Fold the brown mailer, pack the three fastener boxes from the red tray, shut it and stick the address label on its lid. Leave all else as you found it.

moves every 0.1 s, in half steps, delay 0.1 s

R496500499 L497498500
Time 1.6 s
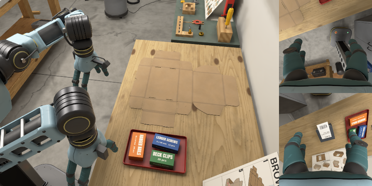C547 R469637310500600500548500588112t519434631i519566631m481566631r481434631e398605292 L454644393500600500452500412112t519566631i519434631m481434631r481566631e426619457

B500502500
B500506502
R494498501 L497500500 B499511504
B499517506
L497500503 B499524507
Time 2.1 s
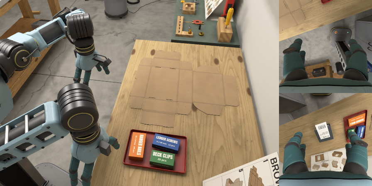C547 R470637313500600500547500588112t519434631i519566631m481566631r481434631e399605295 L455644396500600500453500412112t519566631i519434631m481434631r481566631e426620460

B498530509
B498535511
B498539513
B497544514
B497548515
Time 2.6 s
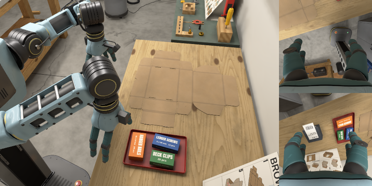C547 R479637334500600500544500590112t519434631i519566631m481566631r481434631e408605311 L461644417500600500456500410112t519566631i519434631m481434631r481566631e430619477

B497552516
B496555518
B496558519
B496560519
B496562519
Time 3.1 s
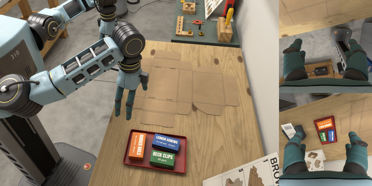C547 R492636370500600500538500592112t519434631i519566631m481566631r481434631e422605341 L468644451500600500462500408112t519566631i519434631m481434631r481566631e433619508

B496563520
B496563520
B496563520
B496562520
B496561520
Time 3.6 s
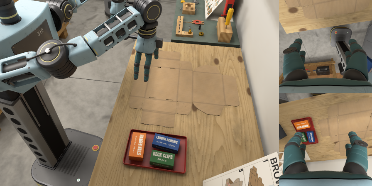C547 R505637411500600500531500595112t519434631i519566631m481566631r481434631e437605376 L475644490500600500469500405112t519566631i519434631m481434631r481566631e436619544

B496560519
B496557518
B496554517
B497551516
B497547515
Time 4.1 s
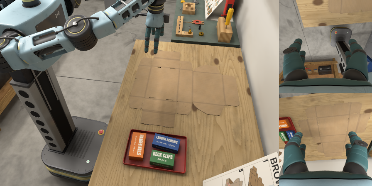C547 R513636449500600500525500597112t519434631i519566631m481566631r481434631e448605411 L478644526500600500475500403112t519566631i519434631m481434631r481566631e435619579

R495500496 B498542514
B498538512
B498533510
B498527508
B499522507
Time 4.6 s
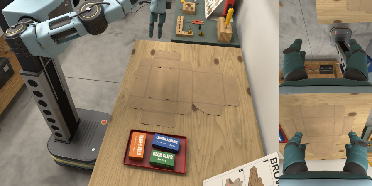C547 R517637476500600500521500598112t519434631i519566631m481566631r481434631e454605436 L479644551500600500479500402112t519566631i519434631m481434631r481566631e433619603

B499516505
B499510503
hold
hold
hold
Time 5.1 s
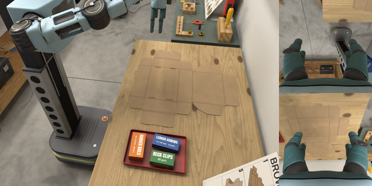C547 R518636483500600500519500598112t519434631i519566631m481566631r481434631e456605444 L478644558500600500481500402112t519566631i519434631m481434631r481566631e433618611

hold
hold
hold
hold
hold
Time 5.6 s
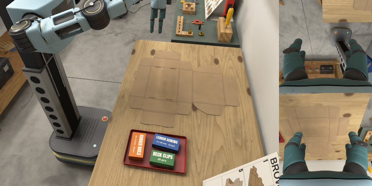C547 R518637483500600500519500598112t519434631i519566631m481566631r481434631e456605444 L478644558500600500481500402112t519566631i519434631m481434631r481566631e433619611

hold
L500498497498498499500
L510502500494490498500
L530506501485476496500
L557516503474456497500e511540493
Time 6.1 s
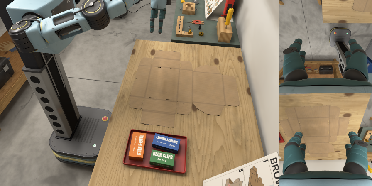C547 R518637483500600500519500598112t519434631i519566631m481566631r481434631e456605444 L479644558500600498483498401112t519566631i519434631m481434631r481566631e433620611

L587526501464436497500e516562490
L615540495454420499500e535582477
L639558484451410504500e550592464
L658576464450404511500e570598446
L671590436456402516500e589592426
